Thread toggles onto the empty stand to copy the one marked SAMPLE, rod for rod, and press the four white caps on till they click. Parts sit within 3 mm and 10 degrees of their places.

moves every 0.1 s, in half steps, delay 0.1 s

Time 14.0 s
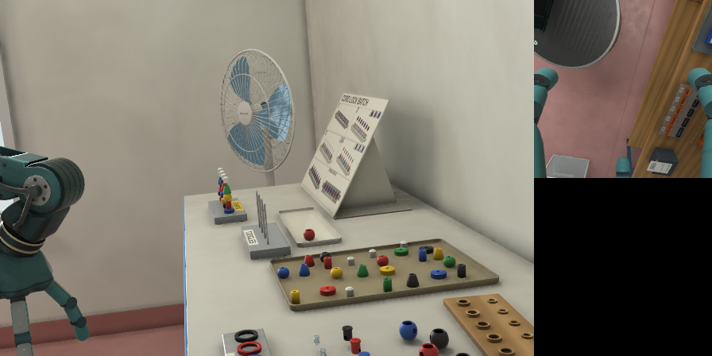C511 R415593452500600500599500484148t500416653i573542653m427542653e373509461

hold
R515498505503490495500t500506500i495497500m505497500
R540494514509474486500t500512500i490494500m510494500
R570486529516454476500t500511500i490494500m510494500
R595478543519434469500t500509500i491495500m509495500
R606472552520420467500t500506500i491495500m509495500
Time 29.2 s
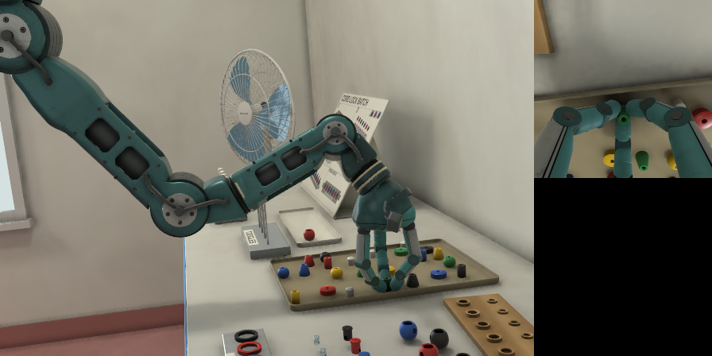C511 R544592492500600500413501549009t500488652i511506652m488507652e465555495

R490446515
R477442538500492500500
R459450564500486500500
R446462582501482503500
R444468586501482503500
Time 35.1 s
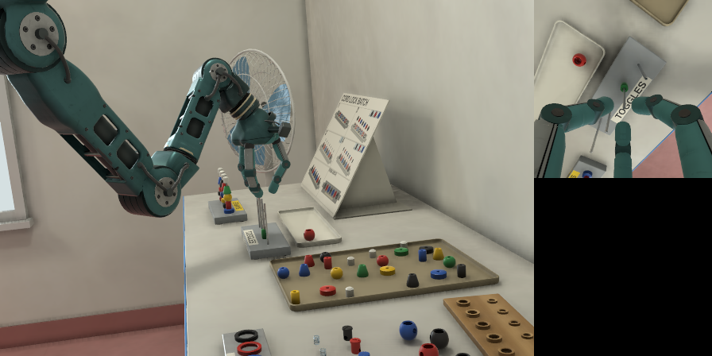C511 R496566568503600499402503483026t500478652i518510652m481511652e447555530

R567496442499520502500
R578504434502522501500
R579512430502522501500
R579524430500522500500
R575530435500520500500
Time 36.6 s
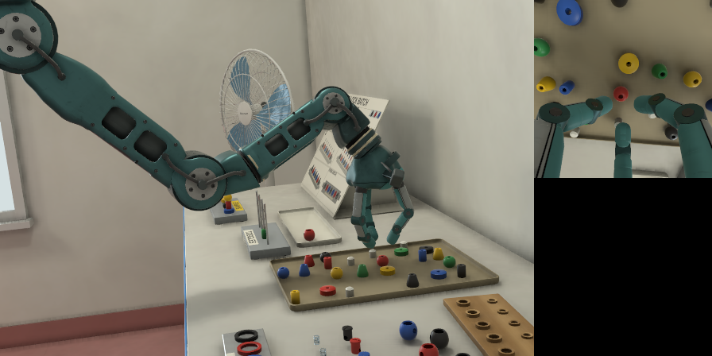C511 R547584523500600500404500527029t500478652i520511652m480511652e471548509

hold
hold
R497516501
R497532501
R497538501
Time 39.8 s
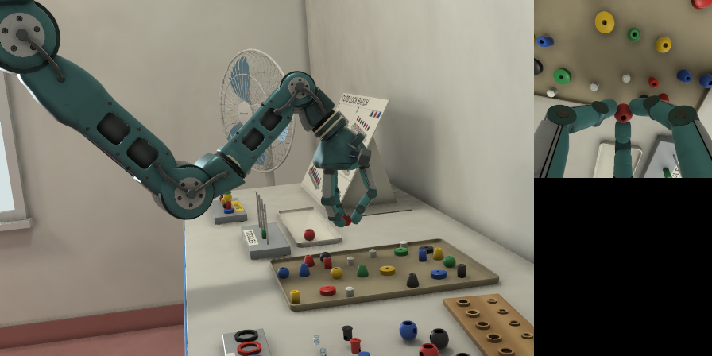C511 R531574534501600500401501516016t500484652i515509652m486508652e463553513

R412460561501478503500
R409462562499476502500
R412472561499476502500
R415484558499476502500
R429494549499478502500
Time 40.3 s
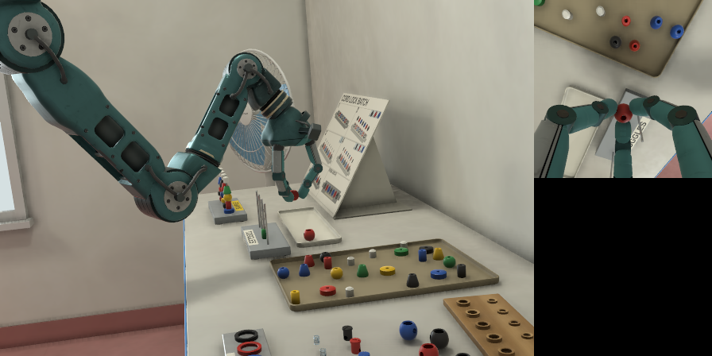C511 R508565550501600500400501496016t500484652i515509652m486508652e454555521

R446498538499482502500
R466500523501490503500
R484502510501496503500
hold
hold
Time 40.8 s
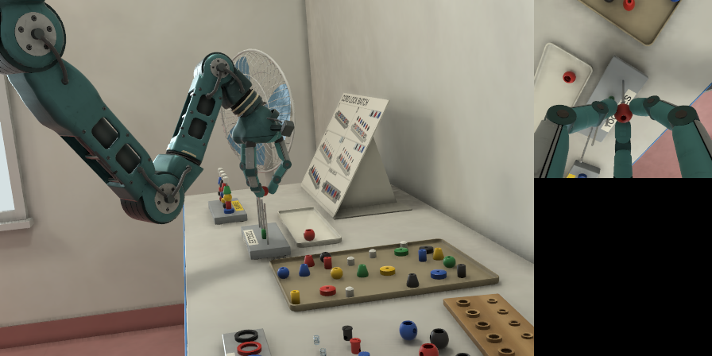C511 R496564558500600500401500483016t500484652i515509652m486508652e448557525

hold
R502510501
R502518501498500499500
R501522498
R500518500
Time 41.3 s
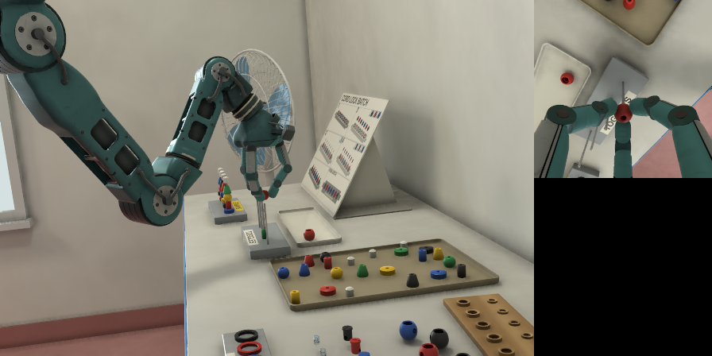C511 R496566558500600499401500483016t500484652i515509652m486508652e448557524

R500518500
R500522500
R500534500
R500546500
R500556500
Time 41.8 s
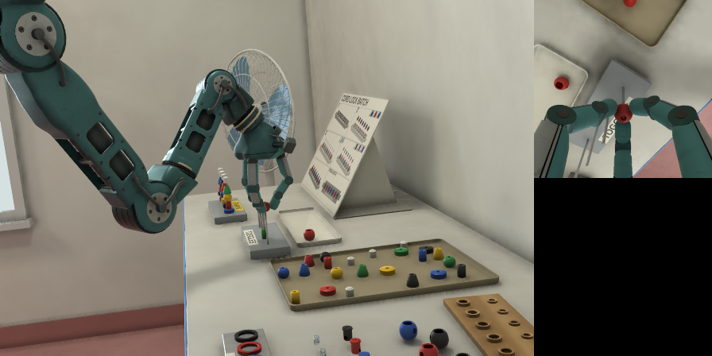C511 R496573558500600499401500483016t500484652i515509652m486508652e445560521

R500560500
R500556500
R500548500
R500532500
R500520500
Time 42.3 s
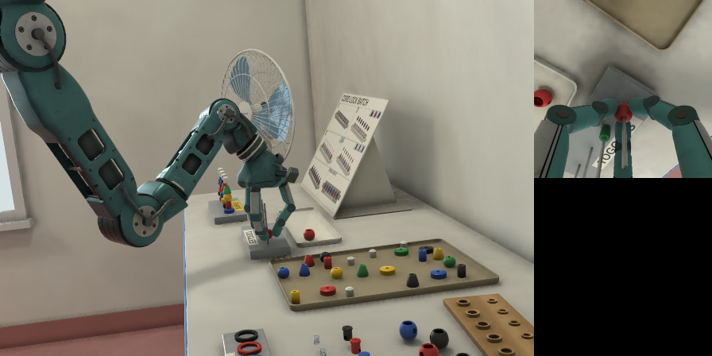C511 R496587558500600499401500483016t500484652i515509652m486508652e440564516

R500508500
hold
hold
hold
R500494500t500504499i495496498m505497498
R500486500t500501500i499500500m501500500
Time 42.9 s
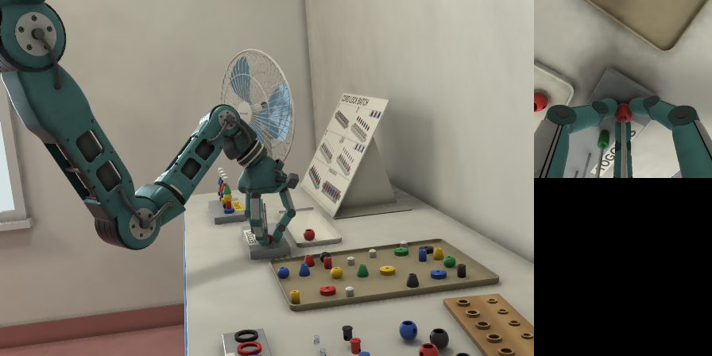C511 R496588558500600499401500483016t500484652i515509652m486508652e439565515

R500468500t500499500i501500500m499500500
R500448500t500498500i501501500m499501500
R500424500t500498499i502501499m498501499
R500412500t500497499i502501499m498501499
R500422500i502501500m497501500
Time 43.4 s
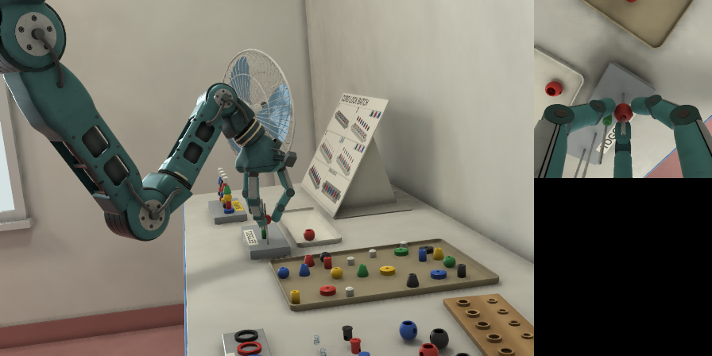C511 R496576558501600500401501483021t500481652i517510652m484509652e442562519

R504444497t500497500i502501500
R516466486499506502500t500498501m498501501
R534484472501510503500m498501501
R554500453502514505500
R569512443503516508500
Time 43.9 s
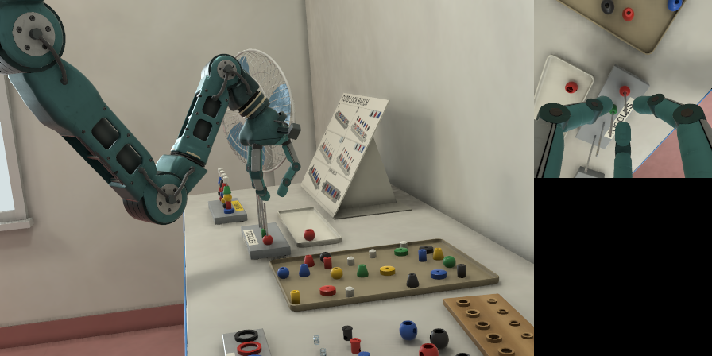C511 R501565554499600500401499487027t500478652i519511652m481511652e450557523

R573534438504516511500i501500501
R569552443504516511500
R560566447504512509500
R553564452504510509500
R543554463504508506500
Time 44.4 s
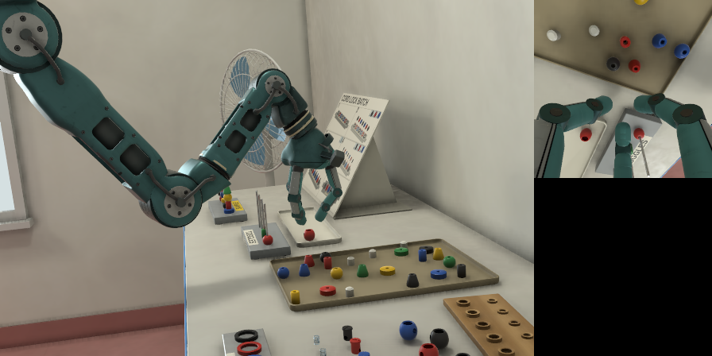C511 R517576540490599504400490500028t500478652i520511653m481511653e458556514

R534538472503506504500
R519520485
hold
hold
hold
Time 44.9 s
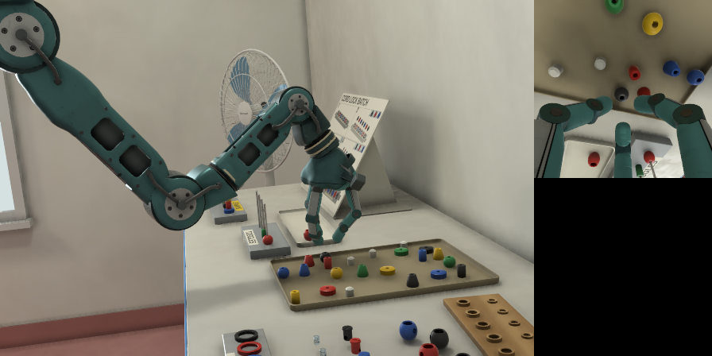C511 R523583535487599506401487503028t500478652i520511653m481511653e460556510

hold
R500516500
R498532499
R498538499
R498532499
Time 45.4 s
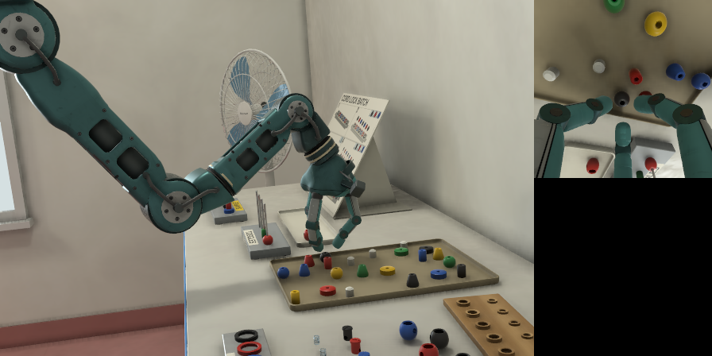C511 R523587535487599506401487503028t500478652i520511653m481511653e459557509

R500522500
R500514500
hold
hold
hold
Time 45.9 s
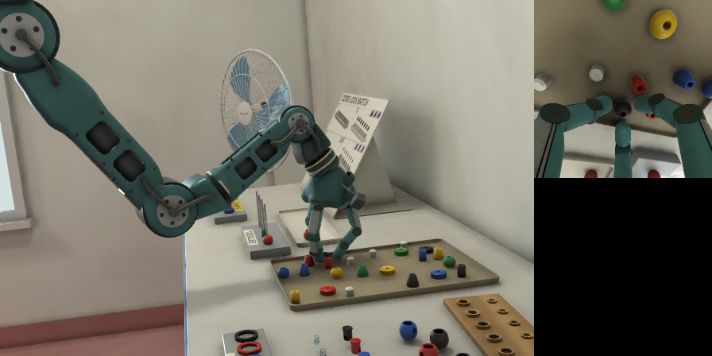C511 R523591535487599506401487503028t500478652i520511653m481511653e457558508

Rt500505500i495497500m505497500
hold
Rt500505500i495497500
Rt500505500i495497500m505497500
Rt500505500i495497500m505497500
Rt500501500i498499499m501499500
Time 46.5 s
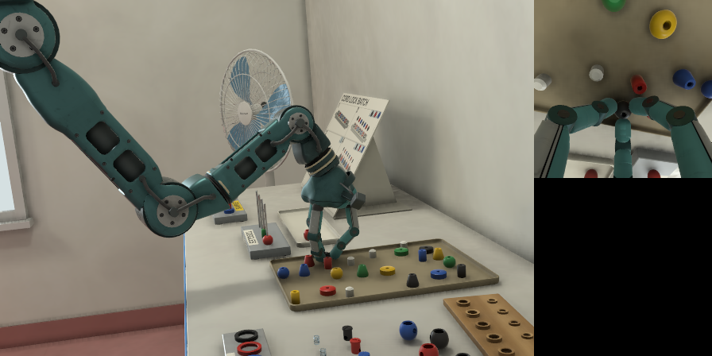C511 R523591535488599506401487503016t500484653i515508653m486508653e457558508

Rt500503498i494497496m505497497
Rt500507496i490494494m509495494
Rt500509495i488493493m512493493
hold
R500494500m510494494
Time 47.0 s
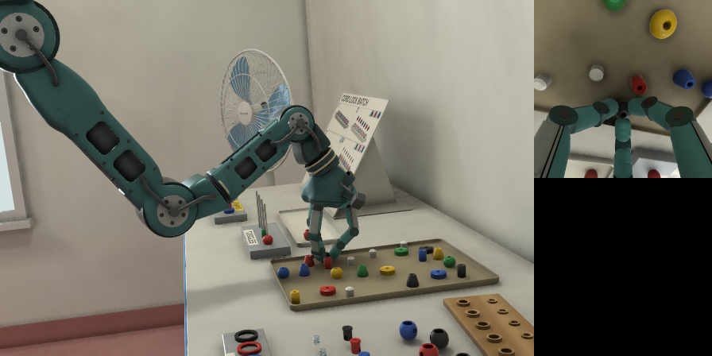C511 R523591535488599506401487503013t500485652i513508652m487507652e457558508

R500482500
R498462504500502500500t500505497i491495495m508495495
R494444513t500499501i498499500m502499500
R484426528t500500501i498499500m502499500
R470422547497498501500t500495503i504502503m496502503
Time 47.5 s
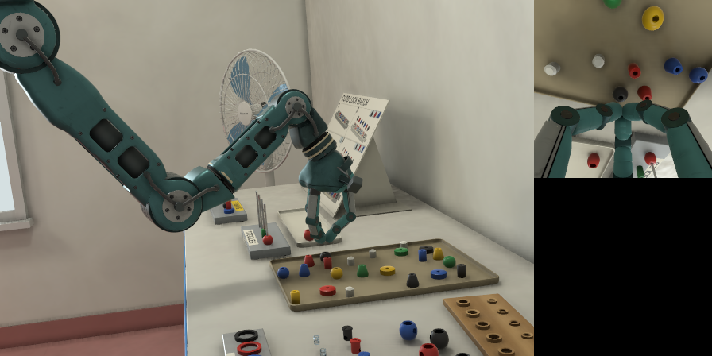C511 R522582536488599506401488504001t500490650i507504650m493504649e459557510

R460426563t500500503i500500503m500500503
R455430569499496502500t500501502
R452440574500494500500t500504501i497498501m503498501
R457458568500494500500t500505500i495497500m505497500
R474482539t500505500
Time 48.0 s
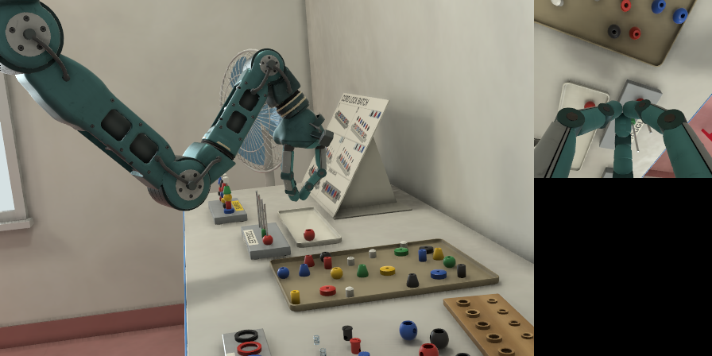C511 R511565553488599505401488501001t500490653i508504653m492504653e461551521

R492496512t500503498i495497497m505497497
Rt500506497i492496496m507496496
R501500498m508496496
R505506489501500498500t500503498i495497497m505497497
R515514474503502495500t500495499i503502498m497502498
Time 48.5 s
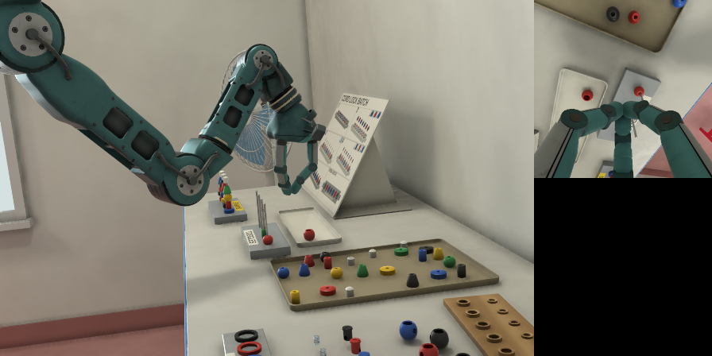C511 R509564556488599504401488500000t500492653i506504654m493504654e460550525

R528532453505504489500t500488500i511506499m489506499
R537552438507504486500t500486500i513507499m487507499
R541564431508504484500
R540566433508504484500
R534558441507504486500t500499500
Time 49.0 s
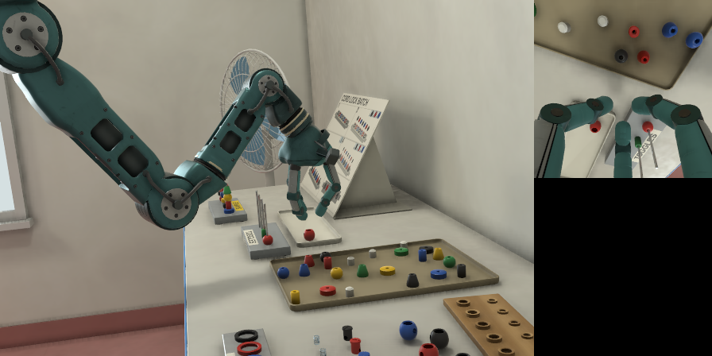C511 R518575543498599510400498503026t500478652i518511652m482511652e456557514

R525544454505504489500
R516528472504502493500
R508512488
hold
hold
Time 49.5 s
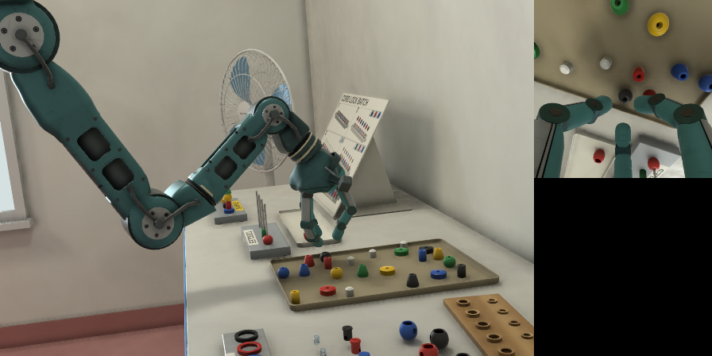C511 R523583535505599513400504505029t500477653i520511652m480511652e451562506

R499502502
R499516502
R499532502
R499536502
R499530502
R500520500
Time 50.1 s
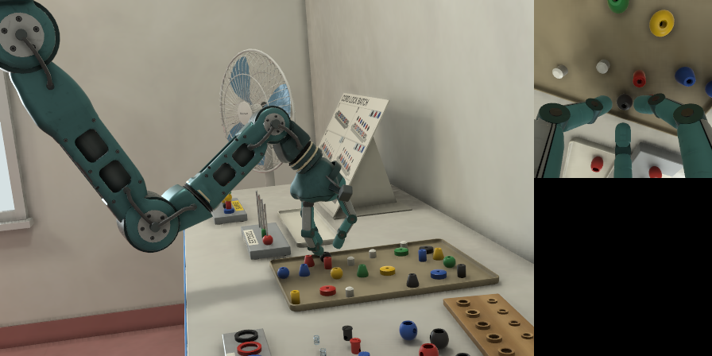C511 R523588535505599513400504505029t500477653i520511652m480511652e449563505

R500514500
hold
hold
hold
Rt500505500i496498500m503498500
hold
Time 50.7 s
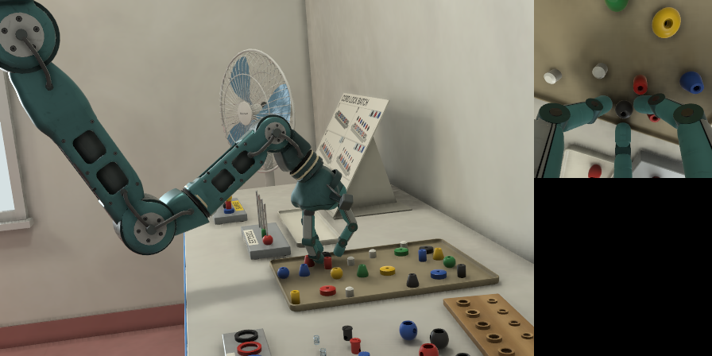C511 R523591535505599513400504505029t500477653i520511652m480511652e448564505

Rt500505500i496498500m504498500
Rt500505500i496498500m504498500
Rt500505500i496498500m504498500
Rt500505500i496498500m504498500
R500502500t500501500i499500500m501499500
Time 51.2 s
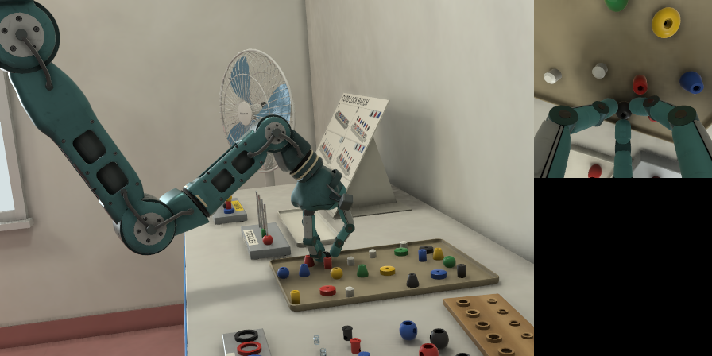C511 R523591535505599513400504505016t500485653i515508653m485509652e448564505

Rt500503498i496498498m504498498
Rt500507496i491495495m508495495
Rt500509495i489493493m511494494
R500494500t500506497i493496496m507496496
R500482500t500504498i494497497m505497497
R497462505
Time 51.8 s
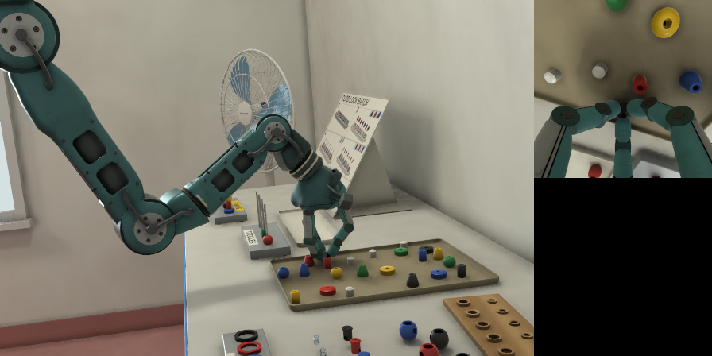C511 R523590535505599513400504505008t500489651i511506651m489507651e448564505

R494442513t500501500m502499499
R482428527500498500500t500502499i498499499m502499499
R471424546500496500500t500497502i504502503m496502503
R461426561499494502500t500500502i501501503m498501503
R455430569499492502500m499501503
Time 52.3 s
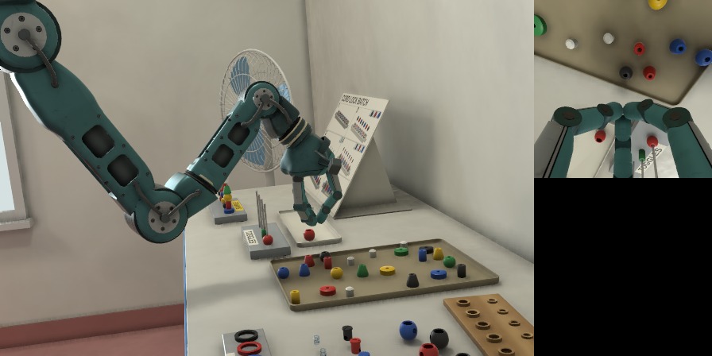C511 R518575542505599513400505503005t500490651i509505650m490506650e452561509

R452440574499490502500t500503501i498499501m501499502
R447452579500490500500t500504501i496498501m503498501
R454470571500490500500t500504500i496498500m504498500
R472488542t500504500i495497500m505497500
R491498513499498502500t500502499i497498499m502499499
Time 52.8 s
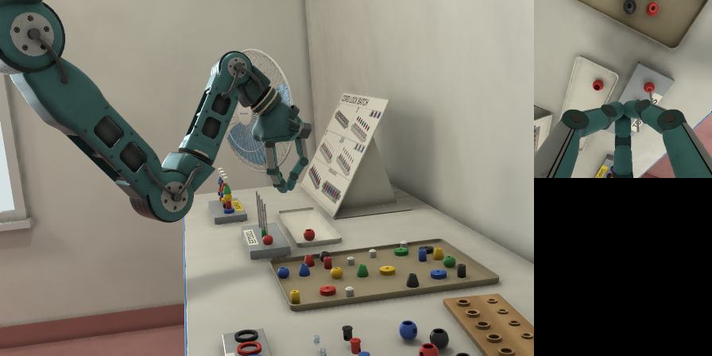C511 R506562560504599513400505495001t500493653i508504653m492505653e453556522

Rt500506497i494496496m506497496
Ri493496496m506496496
hold
hold
R509502491500504500500t500503498i496498497m503498498
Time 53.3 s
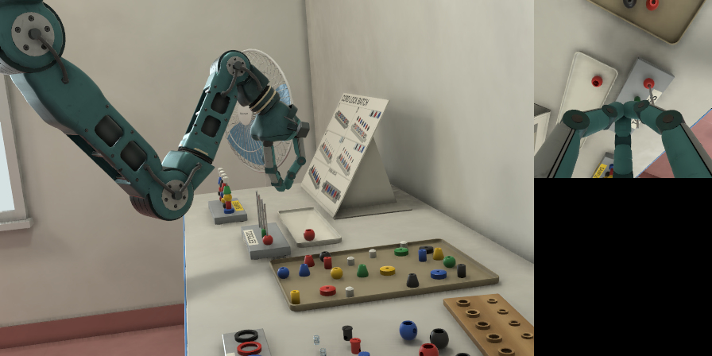C511 R506562560504599513400504495000t500493653i507504653m493504653e453555523

R525506477499512502500t500494500i504502499m495503500
R546514458498520504500t500486499i513507499m488507500
R562518444497528505500t500483500i514508500m486508500
R571522433496532504500
R578524429496534503500
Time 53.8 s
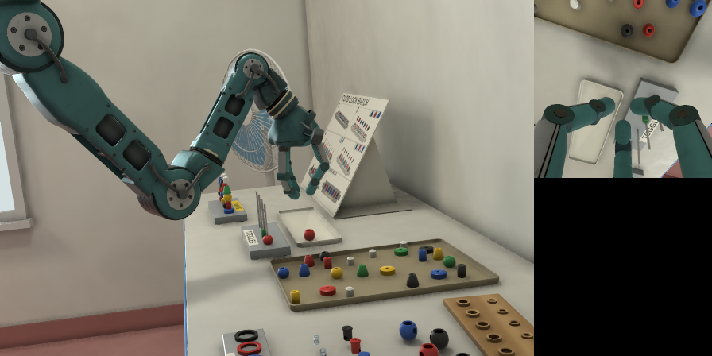C511 R516565551502599511401501510025t500478653i518510652m482511652e457554520

R577526426496532503500
R576524428496532503500i501501500
R576524428496532503500
R577526426495532502500
R577526426495530502500
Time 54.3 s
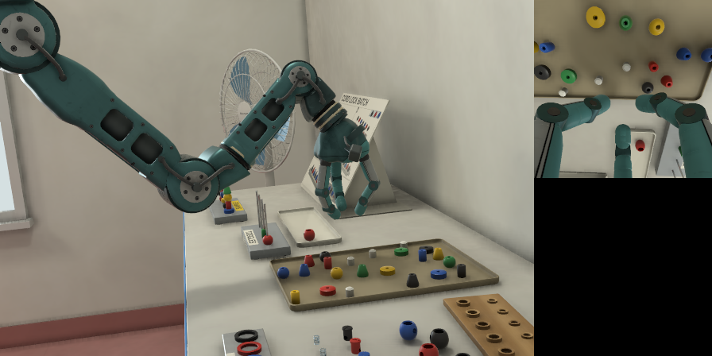C511 R535572532501600507408498538033t500475653i522512653m478513652e466550514

R578526429495528502500
R578524429495528502500
R576524428496528500500
R575526430496528500500
R573528434496526500500
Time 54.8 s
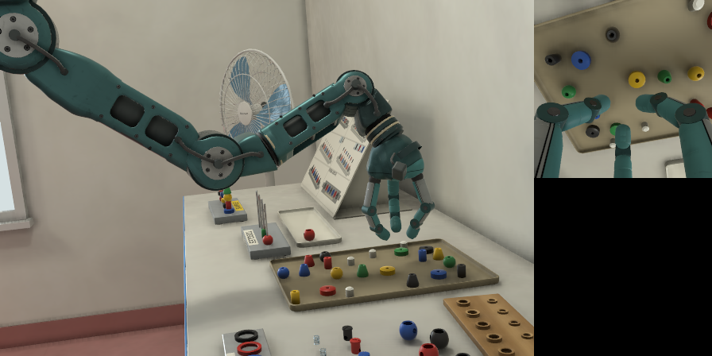C511 R555579514500600503420498560034t500475653i522513653m478513652e478540507

R561526445496520500500
R544524461496514498500
R524518478497508496500
R511508492
hold
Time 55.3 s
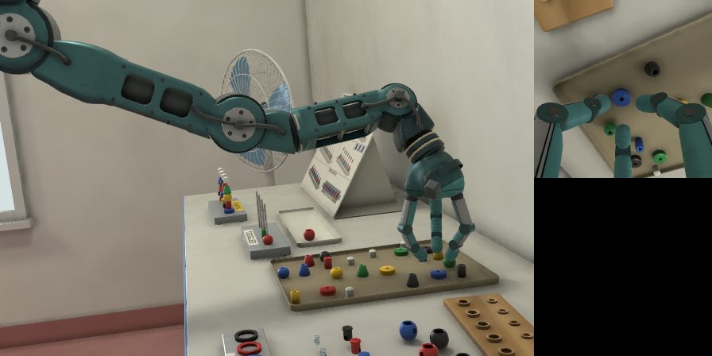C511 R566585503499600500429499571034t500475653i522513653m478513652e489526503

hold
R499502502
R499516502
R502530501
R502536501
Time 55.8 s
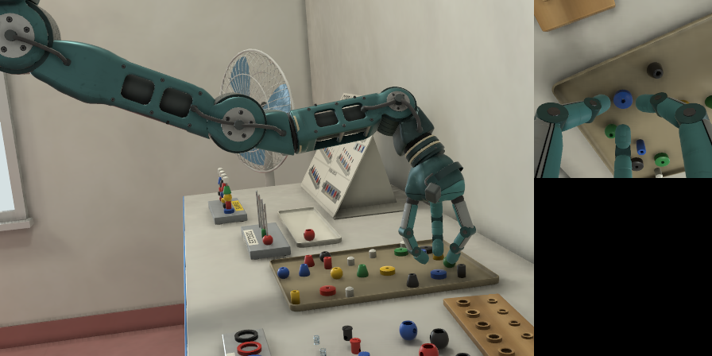C511 R567587503500600500429500571034t500475653i522513653m478513652e489526504

R502530501
R500522500
R500512500
hold
hold
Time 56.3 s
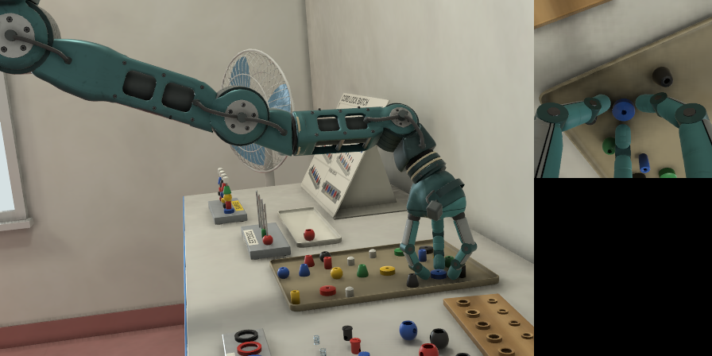C511 R567593503500600500429500571034t500475653i522513653m478513652e490523504

hold
Rt500504500i497498500m502499500
Rt500506500i495497500m504498500
Rt500506500
Rt500506500i495497500m504497500
Rt500506500i495497500m504497500
Rt500502499i498499499m501499499
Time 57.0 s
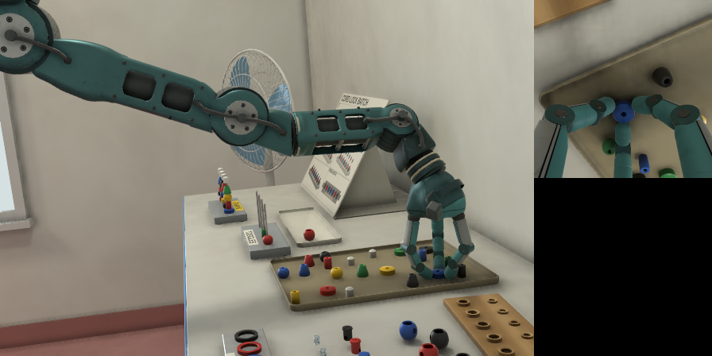C511 R567593503500600500429500571024t500481653i517510653m481511653e490523504

R500502500t500504497i494497496m505497497
Rt500507496i490494494m510494495
R500498500t500509496i488493494m512493495
R500488500t500509496m511494495
R499474502
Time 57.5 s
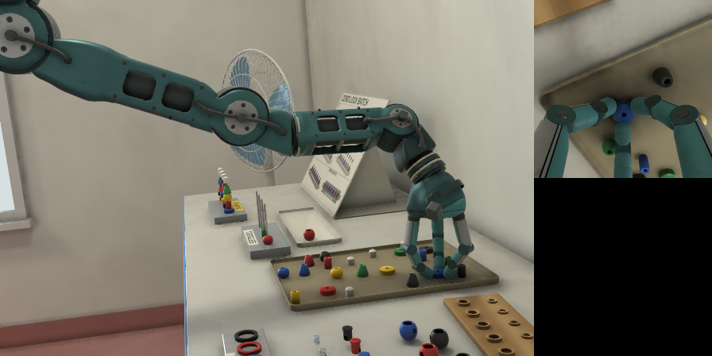C511 R567593503500600500429500571021t500483652i516509652m483510652e490523504

R492454512500498500500
R478442527500494500500
R455450549499490502500
R439462568499486502500
R431474580499482502500
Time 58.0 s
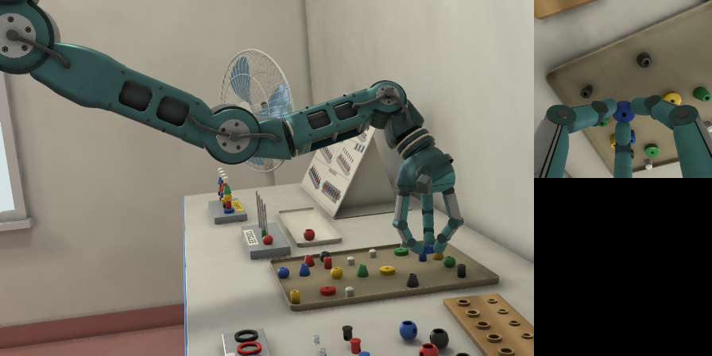C511 R563582508501600500427501568020t500483652i516509652m483510652e485532506

R430476583502480501500
R430478583501480503500
R432478582501480503500
R431480584499480502500
R430480583499478502500
